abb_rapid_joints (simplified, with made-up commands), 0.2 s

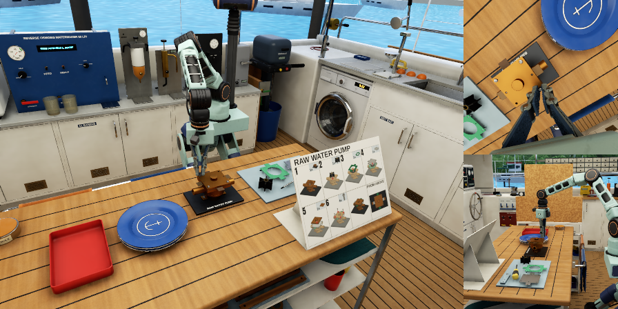R joints 61 41 45 84 -30 67 -172, 501 -295 121, 0 0 -100, -34 -94 0, 8. Torso joints 237. Base. Camera 1385 -662 745, -75 43 -50, 47 88 5
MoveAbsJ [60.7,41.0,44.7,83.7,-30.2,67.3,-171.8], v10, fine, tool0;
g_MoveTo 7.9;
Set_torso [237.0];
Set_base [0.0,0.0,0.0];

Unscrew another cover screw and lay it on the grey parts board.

MoveAbsJ [60.8,40.0,45.1,82.8,-29.4,69.0,-172.1], v80, fine, tool0;
g_MoveTo 0.1;
Set_base [-0.1,0.1,0.0];
